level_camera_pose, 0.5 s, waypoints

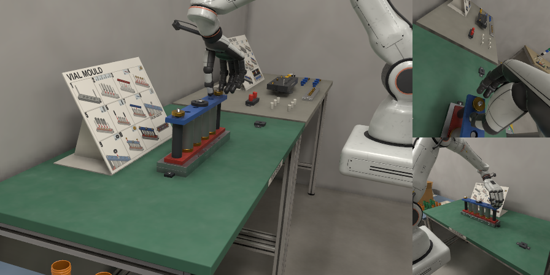R 53 297 1518, -1 100 2, 59 -1 81, 51, tips 21 30 176, 30 102 178, 5 103 178, -18 102 173, -39 105 155. Base. Camera 480, 2 30 95, 100 -5 0
R513574629499600502559499581051t500500500i500500500m500500500r500500500l500500500 B500500500

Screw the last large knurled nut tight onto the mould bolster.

R517561628l500501500
